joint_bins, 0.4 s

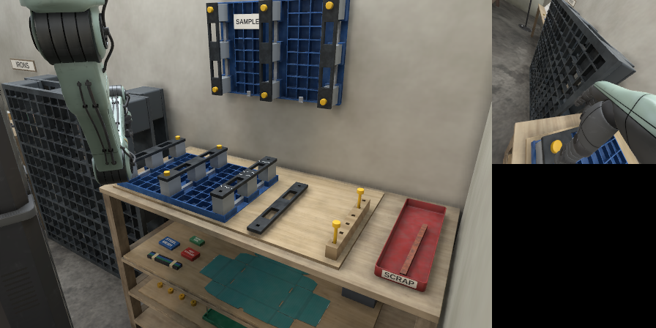R joints -70 22 98 1 -83 -1, 272 596 965, 0 0 -100, 32 95 0, 73, tips 19 -5 149, 23 120 150, 7 54 106, -13 48 79. Torso joints 705. Base. Camera -45 -790 1447, 51 76 -40, 83 -56 -3

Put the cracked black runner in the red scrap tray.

128 128 128 128 128 128 178 128 126 128 127 128 127 128 128 125 128 128 128 128 128 128 128
